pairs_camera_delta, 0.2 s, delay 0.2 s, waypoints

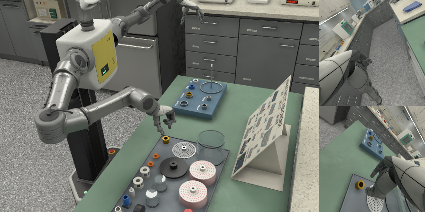R 28 101 1398, 18 86 48, 64 -47 61, 20, tips 14 25 134, 17 76 135, 7 47 80, -11 43 71. L 197 -512 1937, 6 83 56, -100 8 -1, 104, tips 9 10 133, 25 -112 135, 7 -113 135, -11 -113 131. Base. Camera 954, -7 -82 -56

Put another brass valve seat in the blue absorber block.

R: position x=+0 y=+9 z=+5 rotation rx=-0.2 ry=-0.1 rz=+0.1 grip=+1 thumb thumb_x=+0 thumb_y=+0 thumb_z=+0 middle middle_x=+0 middle_y=+0 middle_z=+0 ring ring_x=+0 ring_y=+0 ring_z=+0 | L: position x=+0 y=+0 z=+1 | base forward=+0 left=+1 turn_left=+0.0
